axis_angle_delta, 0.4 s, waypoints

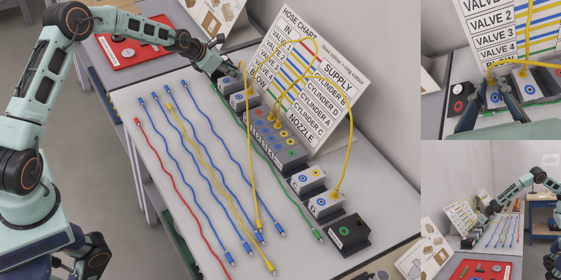R 750 275 80, 71 1 -70, 1 -100 0, 24. Base. Camera 149 -757 1121, 29 58 -76, 90 -44 0

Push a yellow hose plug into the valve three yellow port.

position: -2.4 0.0 0.8; rotation: -0.59 0.54 0.60 1.3
